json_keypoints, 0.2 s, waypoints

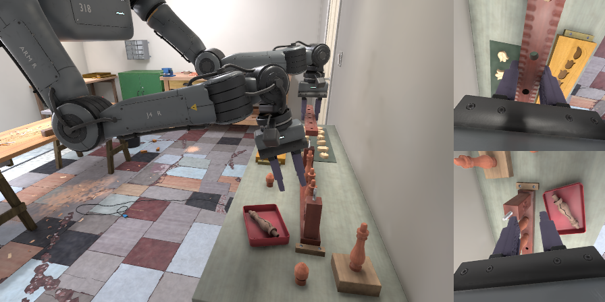R 578 -155 848, 29 0 -96, -94 -17 -28, 34. L 632 301 869, -1 0 -100, -100 0 1, 35. Base. Camera 570 -662 1123, -23 90 -38, 97 24 -3
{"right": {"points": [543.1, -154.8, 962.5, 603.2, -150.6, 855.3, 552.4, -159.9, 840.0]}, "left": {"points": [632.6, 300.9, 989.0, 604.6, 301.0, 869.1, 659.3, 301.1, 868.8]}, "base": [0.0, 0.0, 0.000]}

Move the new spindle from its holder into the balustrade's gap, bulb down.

{"right": {"points": [587.5, -200.7, 973.7, 646.0, -186.4, 866.5, 594.3, -181.1, 852.5]}, "left": {"points": [633.0, 300.7, 989.7, 621.9, 300.8, 869.8, 642.6, 300.9, 869.6]}, "base": [0.0, -0.2, 0.000]}
